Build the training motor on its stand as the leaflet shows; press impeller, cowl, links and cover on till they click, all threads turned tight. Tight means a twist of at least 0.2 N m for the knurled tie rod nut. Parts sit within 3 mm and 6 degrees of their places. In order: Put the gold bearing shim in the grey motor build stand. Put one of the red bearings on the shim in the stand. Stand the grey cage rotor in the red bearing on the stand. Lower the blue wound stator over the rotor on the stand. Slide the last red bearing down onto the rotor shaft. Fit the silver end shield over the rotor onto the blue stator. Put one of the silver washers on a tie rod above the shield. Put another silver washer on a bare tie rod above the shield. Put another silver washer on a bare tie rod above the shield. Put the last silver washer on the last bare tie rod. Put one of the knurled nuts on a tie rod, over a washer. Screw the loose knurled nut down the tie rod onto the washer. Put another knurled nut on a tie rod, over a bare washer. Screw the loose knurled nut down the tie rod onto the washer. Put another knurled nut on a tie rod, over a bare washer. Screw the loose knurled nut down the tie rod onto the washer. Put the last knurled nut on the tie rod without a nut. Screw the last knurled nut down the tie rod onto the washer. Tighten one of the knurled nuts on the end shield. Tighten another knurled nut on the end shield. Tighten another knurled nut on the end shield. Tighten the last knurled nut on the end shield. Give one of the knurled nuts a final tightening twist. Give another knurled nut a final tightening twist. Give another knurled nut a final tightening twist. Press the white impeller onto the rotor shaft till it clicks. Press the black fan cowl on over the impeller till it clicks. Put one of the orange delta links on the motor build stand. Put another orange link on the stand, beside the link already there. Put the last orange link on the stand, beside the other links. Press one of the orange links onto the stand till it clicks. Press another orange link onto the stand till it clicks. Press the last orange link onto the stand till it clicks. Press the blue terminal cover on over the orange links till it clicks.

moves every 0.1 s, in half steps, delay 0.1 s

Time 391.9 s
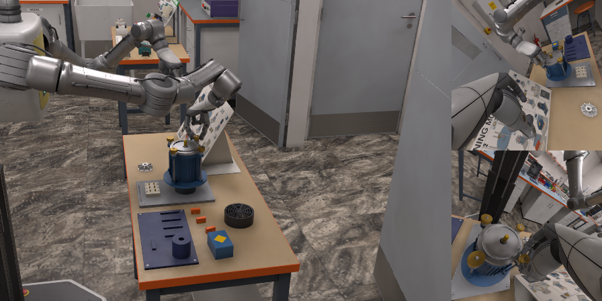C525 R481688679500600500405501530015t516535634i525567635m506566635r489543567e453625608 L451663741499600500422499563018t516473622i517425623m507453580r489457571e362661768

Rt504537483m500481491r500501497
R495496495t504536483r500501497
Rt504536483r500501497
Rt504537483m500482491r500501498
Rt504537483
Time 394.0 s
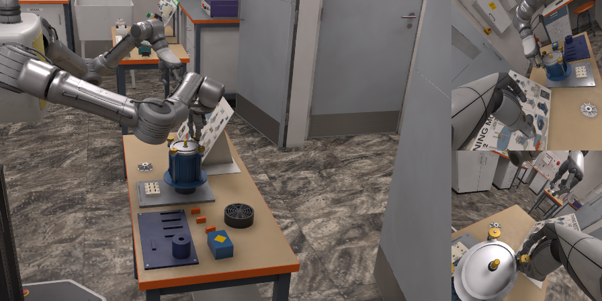C525 R481688679500600499469501595012t516536634i526565634m502564634r489547560e455634577 L451662741499600500422499563018t516473622i517425623m507453580r489457571e362661769

Rt501535483
Rt501535483m504481490
Rt501536483
R498498498500500500500t501536483
Rt501536483m500481490
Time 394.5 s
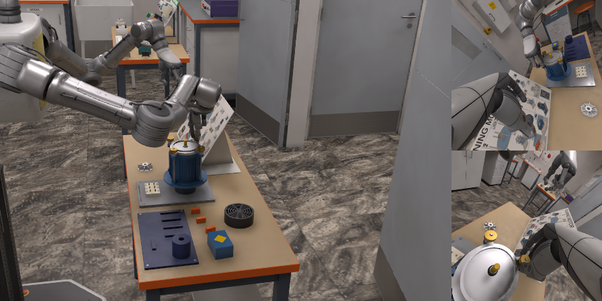C525 R481688679500600500475500597013t516535634i526565634m505565635r489547560e454634575 L451663741499600500422499563018t516473622i517425623m507453580r489457571e362661769

Rt501536483i496485494
R497498497t500536483
Rt500535483m503481490
Rt500535483m503480489
Rt499529488i497488496m502483492
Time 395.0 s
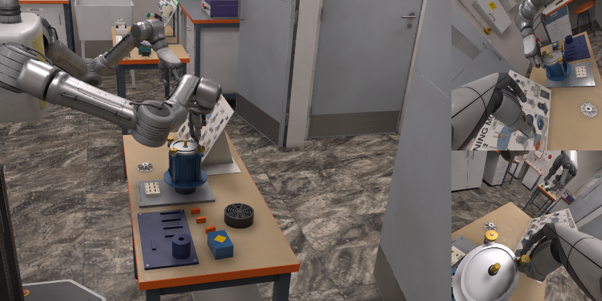C525 R481688679500600500474500597013t516536634i526565634m503565635r489547560e454634575 L451663741499600500422499563018t516473622i517425623m507453580r489457571e362661769

Rt499512497i499495499m501494498
Rt500499500i500501500m501501500
hold
Ri499501500m499501500
Rt500501500i500501500m500501500
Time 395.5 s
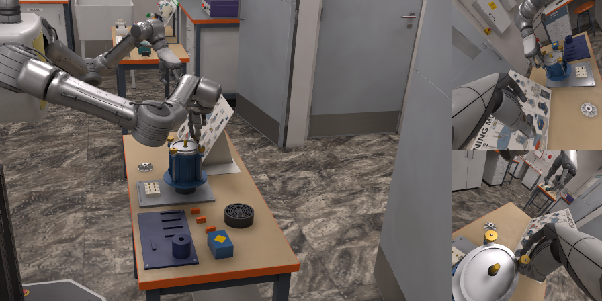C525 R481688679500600500475500597017t516533634i526566635m502566635r489547560e454634575 L451663741499600500422499563018t516473622i517425623m507453580r489457571e362661769

Rt500499500i500502500m500503500
Rt499495500i500506500m501506500r500499503
Ri499508500m503505500r500498506
Ri500505500r500497507
R498496498t500499500i500501500m503501500r500498506
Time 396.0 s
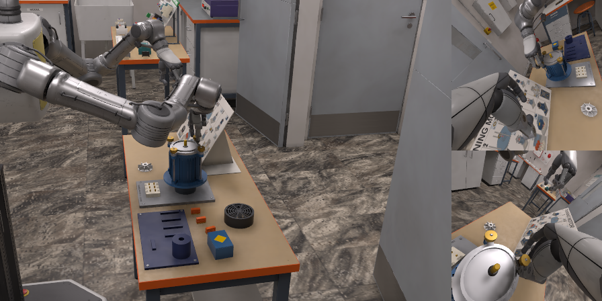C525 R481688679500600500475500597029t515528634i526574635m504572635r489545565e454634575 L451663741499600500422499563018t516473622i517425623m507453580r489457571e362661769

R498476500500504500500t500501500i500498500r500499505
R496452499
R478448495500506498500
R455458490500510498500i500499501
R432472483500516500500
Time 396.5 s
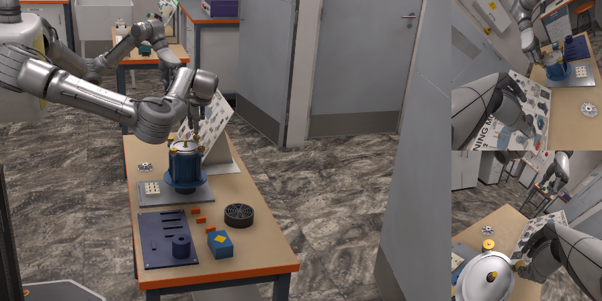C525 R478680679500600500479500598028t515529634i526573635m506573635r489543571e455631573 L451663741499600500422499563018t516473622i517425623m507453580r489457571e362661769

R418482480500518500500
R420494481500518500500
R432506485500516500500
R455522490500510502500
R477534495500504502500
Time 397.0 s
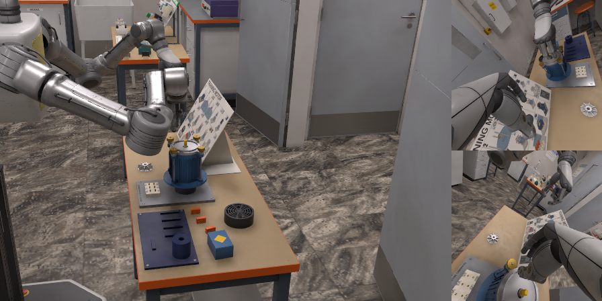C525 R459678675501600500495500600028t515529634i526572636m506573635r489543571e452635563 L451662741499600500422499563018t516473622i517425623m507453580r489457571e362661769

R490526498
hold
hold
hold
hold
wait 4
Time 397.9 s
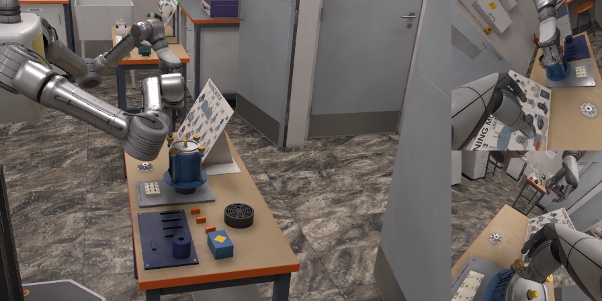C525 R458682675500600499496501600028t515529634i526572636m506573635r489543571e451639563 L451663741499600500422499563018t516473622i517425623m507453580r489457571e362661769

R499500496
hold
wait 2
R498510498502502500500
R497522495502504500500
R495528495502504500500
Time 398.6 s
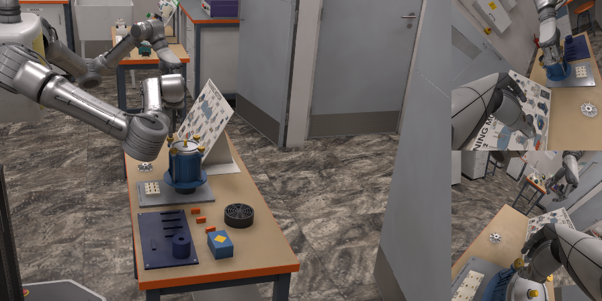C525 R458683674500600500496500600028t515529634i526572636m506573635r489543571e450640562 L451663741499600500422499563018t516473622i517425623m507453580r489457571e362661769

R497522495500504498500t500501500i500497500m500499500
R497512495t501505500i500494500m500496500
R498502498500498500500i500494499m500496500
Rt501504500i500493499m500496500
R498498498502496500500t500499500i500499500m500496500
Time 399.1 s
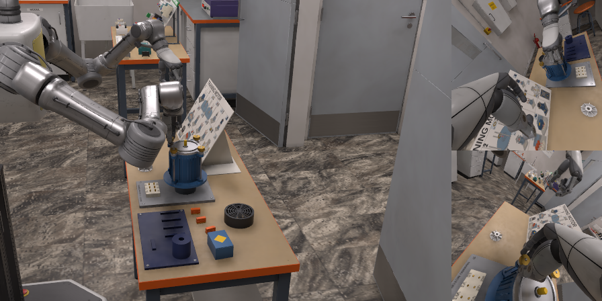C525 R457688674500600500498500600020t515532634i526567636m506569635r489543571e448643562 L451663741499600500422499563018t516473622i517425623m507453580r489457571e362661769

Rm500496500
R498498498500498500500t500501500i499499500m501500500
R498498498500496500500t502516495i499491497m500495497r500500499
Rt503528490i498486495m499489494r500500497
R498498498500498500500t503529490i498486495m499488495
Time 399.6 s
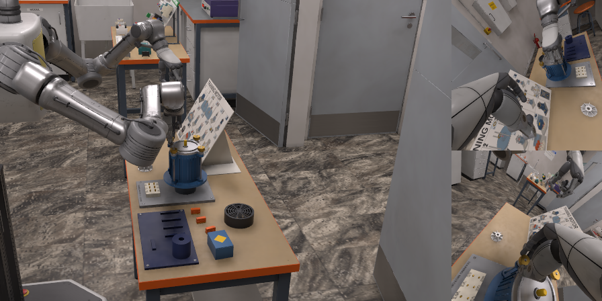C525 R457688674500600501495499600018t516532634i526566636m507567635r489543571e449643562 L451663741499600500422499563018t516473622i517425623m507453580r489457571e362661769

Rt503528490i497486495m500488495r500500497
Rt503528490i497485495m500488495r500500497
Rt503529488i497485494m499487494r500500497
R498498498500502500500t503530488i497484494r500500497
R498498498500518498500t503531488r500501497
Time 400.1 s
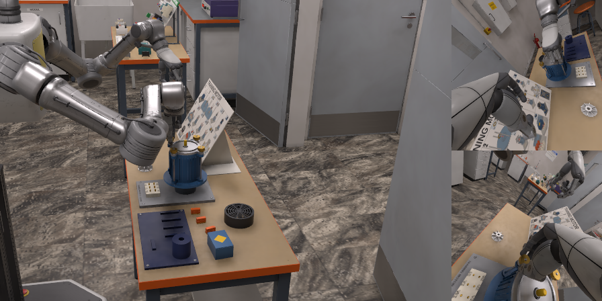C525 R457688674500600500494500600016t516534634i526565635m507566634r489544566e449642562 L451663741499600500422499563018t516473622i517425623m507453580r489457571e362661769

R498498498500536498500t503533486i497483493m500486493r500501497
R498498498500544500500t504535485i497482493m500485493
R500498498500542500500t503534485m500484492r500501498
R500498498500532500500t503534485i496484493m499483492
R501498496500522498500t504536483i496484493m499482491r500501499
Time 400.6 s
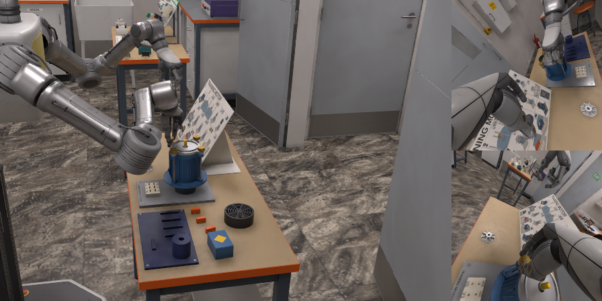C525 R457688674500600500523500597014t516534634i527563635m507567635r489545562e445650562 L451662741499600500422499563018t516473622i517425623m507453580r489457571e362661769

R499498496500516498500t504536483r500501499
R500498498500514500500t504536483
R500498498500516500500t504535483m497480491
R498498498500516500500t504536483
R498498498500494500500t504536483m498481491
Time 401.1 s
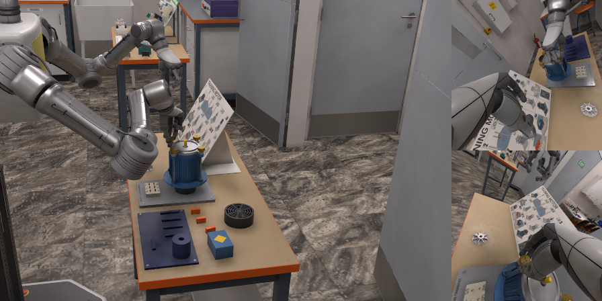C525 R457688674500600500539500592014t516535634i527562635m508567635r489546560e443654563 L451662741499600500422499563018t516473622i517425623m507453580r489457571e362661769

Rt504535483
Rt504535484
Rt504535484
Rt504535484
Rt504535484m499483492 Lt500501501i500499502
Rt504535484 Lt499506506i499492507
Rt504535484 Lt496518512i498479512
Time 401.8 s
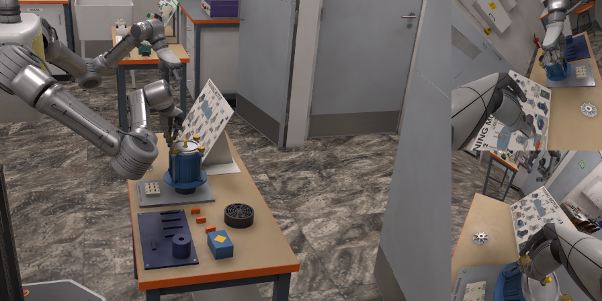C525 R457688674500600500537500593013t516535634i528563635m507566635r489546560e443653563 L451663741499600500422499563019t516474623i517424625m507453580r489457571e362661768

Rt504535484 Lt494530511i499470509
Rt504535484 Lt495529504i501477503
Rt504535484i495483493 Li501487498
Rt504535484 Lt499508498
Rt504535484
